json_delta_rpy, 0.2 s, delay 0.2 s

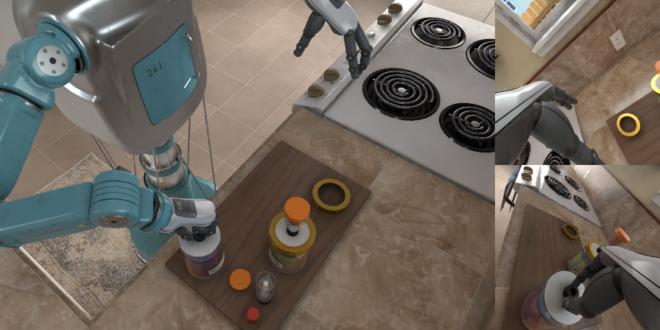R 427 -306 150, 0 0 -100, 71 71 0, 11, tips 15 28 124, 15 63 125, 7 45 63. L 512 31 365, 0 0 -100, -100 0 0, 96, tips 15 12 123, 21 -106 124, 4 -106 125. Base. Camera 674 -535 810, -30 51 -80, 86 51 -1

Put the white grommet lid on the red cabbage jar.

{"right": {"position": {"x": 5.6, "y": 9.6, "z": 18.8}, "grip": 0.19, "thumb": {"thumb_x": -0.1, "thumb_y": -4.6, "thumb_z": 0.0}, "index": {"index_x": 0.0, "index_y": 5.3, "index_z": 0.0}, "middle": {"middle_x": 0.0, "middle_y": -0.1, "middle_z": 1.5}}}
